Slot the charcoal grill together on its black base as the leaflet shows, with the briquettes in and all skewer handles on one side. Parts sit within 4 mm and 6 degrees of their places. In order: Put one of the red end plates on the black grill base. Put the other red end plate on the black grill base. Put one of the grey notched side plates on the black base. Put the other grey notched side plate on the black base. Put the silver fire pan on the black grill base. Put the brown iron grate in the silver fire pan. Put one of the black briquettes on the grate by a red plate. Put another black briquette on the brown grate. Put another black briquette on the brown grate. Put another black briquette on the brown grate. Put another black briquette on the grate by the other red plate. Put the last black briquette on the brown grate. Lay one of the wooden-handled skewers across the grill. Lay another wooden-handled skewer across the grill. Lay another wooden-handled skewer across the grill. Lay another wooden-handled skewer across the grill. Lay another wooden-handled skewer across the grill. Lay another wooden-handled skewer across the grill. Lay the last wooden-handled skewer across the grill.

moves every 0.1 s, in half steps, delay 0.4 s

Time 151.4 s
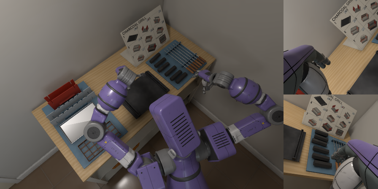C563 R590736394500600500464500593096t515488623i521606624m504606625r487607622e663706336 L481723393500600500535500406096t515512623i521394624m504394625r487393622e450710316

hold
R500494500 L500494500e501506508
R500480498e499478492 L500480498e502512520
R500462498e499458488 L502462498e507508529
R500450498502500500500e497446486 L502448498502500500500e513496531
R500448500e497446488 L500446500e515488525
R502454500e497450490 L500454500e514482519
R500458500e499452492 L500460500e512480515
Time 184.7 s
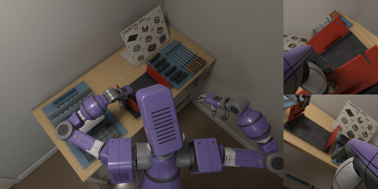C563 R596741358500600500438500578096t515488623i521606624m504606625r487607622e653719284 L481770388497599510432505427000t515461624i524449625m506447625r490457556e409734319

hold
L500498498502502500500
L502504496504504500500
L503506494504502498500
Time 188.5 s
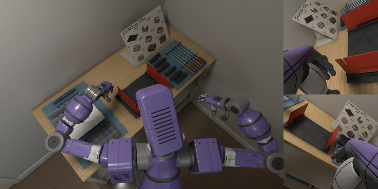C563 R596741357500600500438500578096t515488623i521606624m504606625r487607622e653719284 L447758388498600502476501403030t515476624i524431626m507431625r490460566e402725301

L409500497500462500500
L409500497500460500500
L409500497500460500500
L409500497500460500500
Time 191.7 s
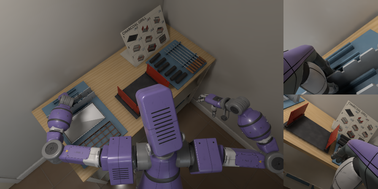C563 R596741357500600500438500578096t515488623i521606624m504606625r487607622e653719284 L382788386500600500567500426001t515463625i524448626m507447625r490460566e401726293

L500496500t502478491m498511495
L500480500t503477490i498513495m498511494r500500497
L500456498
L500424500502500500500r500499497
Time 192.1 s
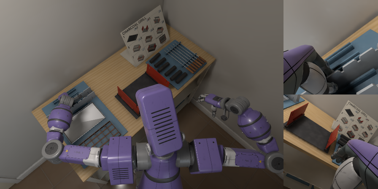C563 R596741357500600500438500578096t515488623i521606624m504606625r487607622e653719284 L382788386500600500567500426000t515462624i522449625m507449625r490459562e401726293

L504398502
L515388505
L527392509t502476490m503511494r500499498
L548404519
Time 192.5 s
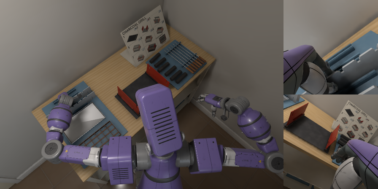C563 R596741358500600500438500578096t515488623i521606624m504606625r487607622e653719284 L381783386500600500567500426000t515462624i524450626m502450625r490459559e401725292

L567420527500500500500
L584442534
L592462537e510506555
L598480538500500502500e514510563
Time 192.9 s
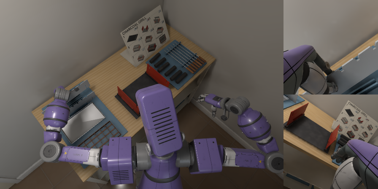C563 R596740357500600500438500578096t515488623i521606624m504606625r487607622e653719284 L385761387500600500567500426000t515463624i524450626m502450625r490458557e401724295

L600488538e519514566
L606496540t501476489i496513494m503511493r500499500e523520570
L602496540502500500500e530514575
L602496540e534512575
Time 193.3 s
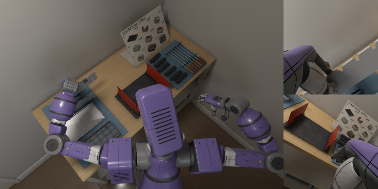C563 R596741358500600500438500578096t515488623i521606624m504606625r487607622e653719284 L403751394500600501567501426000t515463624i524450626m502451625r490458556e403725306

L602494540t499475489i493512494m499508495e540510576
L602494538500500502500e546506578
L600496538t501475489i494509495m497510495e550504573
L602496538e558502575
